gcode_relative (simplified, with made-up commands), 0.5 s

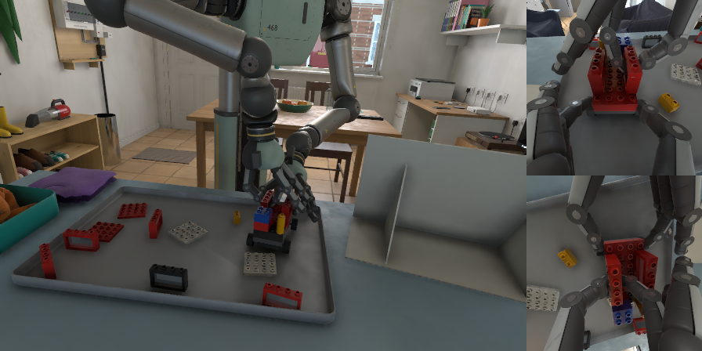R 464 -267 84, 11 9 -99, 73 66 15, 0, tips 0 -9 144, 23 90 140, 0 5 146, -23 84 143. L 450 -214 49, 60 -67 -44, -77 -64 -7, 58, tips 0 40 145, 23 -82 144, 0 -36 146, -23 -84 143. Base. Camera 984 -638 410, -76 52 -38, 54 84 6

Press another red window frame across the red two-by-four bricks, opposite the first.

T1 G91 G1 X2.3 Y-0.5 Z-1.4
T2 G91 G1 X0.0 Y0.0 Z0.0 A0.0 B0.0 C0.0 S43.5
